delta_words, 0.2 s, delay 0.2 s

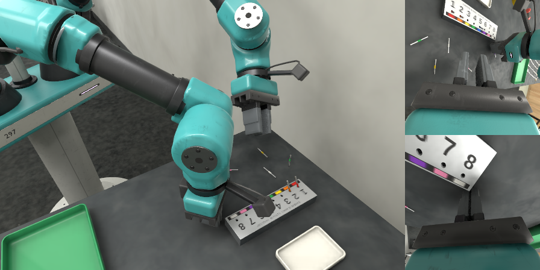R -12 455 305, 1 100 0, -33 0 -94, 2. L 93 363 449, 1 66 -75, -75 -49 -44, 17. Camera 467, -4 64 77, 100 6 0

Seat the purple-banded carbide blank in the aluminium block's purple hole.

R right 1 up 11 away 1 tipaway 2 cw 5 close 2 L left 2 up 2 tipleft 1
